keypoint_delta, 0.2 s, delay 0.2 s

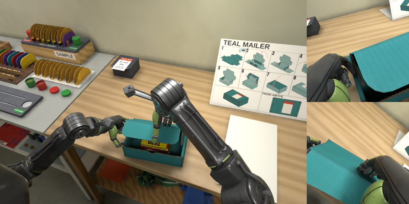R -22 559 444, -21 96 -21, 23 26 94, 90, tips 15 -6 124, 21 99 126, 4 101 125, -12 100 121, -28 100 105. L -149 661 499, 41 91 -10, -26 1 -97, 36, tips 15 -12 117, 15 -82 118, 6 -44 74, -10 -40 66, -21 -39 60. Base. Camera 1580, -5 69 72, 100 7 0

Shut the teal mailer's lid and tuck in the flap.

R500506502507512528500495494t500515500i499495500m500499500r500497500l500491503 L501511504495498486500502504t501501500i497484501m500500500r500500501l500500501 B500500500
